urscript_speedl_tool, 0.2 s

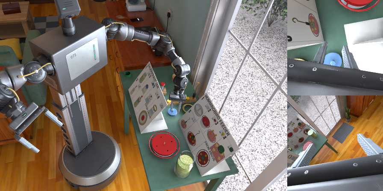R -301 733 469, 73 60 -33, -47 9 -88, 110. L 287 1228 1026, -8 88 -46, -99 0 17, 38. Camera 1324, 4 73 68, 100 -6 0

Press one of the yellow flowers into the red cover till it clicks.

speedl(in_tool([0.000, 0.000, 0.001, 0.00, 0.00, 0.00]), a=5) # right
rq_move(0) # right
speedl(in_tool([-0.246, 0.080, -0.086, 0.34, 0.11, -0.64]), a=5) # left
rq_move(166) # left
